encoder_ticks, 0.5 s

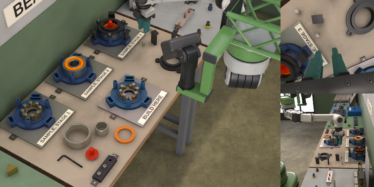R joints 64 97 -98 92 95 -83 -43, 859 -266 130, -1 -3 -100, -94 34 0, 25. Torso joints 406. Base. Camera 91 1066 1364, 35 -59 -73, -86 -51 0
2779,3153,929,3097,3133,1105,1556,25,406,0,0,2048

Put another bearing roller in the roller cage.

2760,3114,932,2979,3127,1112,1517,25,406,0,0,2048
